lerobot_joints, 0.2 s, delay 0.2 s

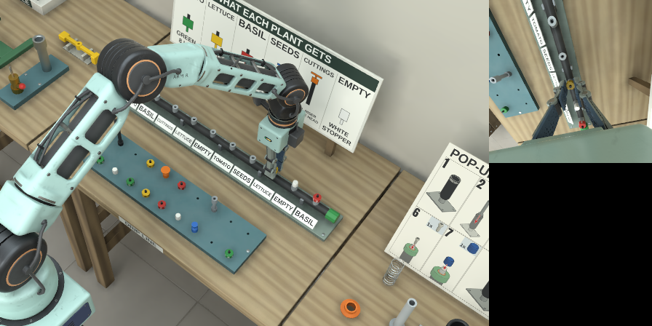R joints -2 56 -28 72 27 58 60, 624 -147 71, -1 0 -100, 100 1 -1, 18. Torso joints 415. Base. Camera -144 -575 1290, 49 33 -81, 62 -78 6
{"j1.pos": -1.9, "j2.pos": 56.5, "j3.pos": -27.7, "j4.pos": 72.5, "j5.pos": 27.1, "j6.pos": 57.7, "j7.pos": 59.8, "grip.pos": 13, "t1.pos": 415.4, "forward.pos": 0.0, "left.pos": 0.0, "turn_left.pos": 0.0}

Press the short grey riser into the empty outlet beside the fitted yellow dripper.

{"j1.pos": -2.0, "j2.pos": 56.3, "j3.pos": -27.7, "j4.pos": 72.5, "j5.pos": 27.0, "j6.pos": 57.9, "j7.pos": 59.9, "grip.pos": 25, "t1.pos": 415.8, "forward.pos": -0.1, "left.pos": 0.0, "turn_left.pos": 0.0}
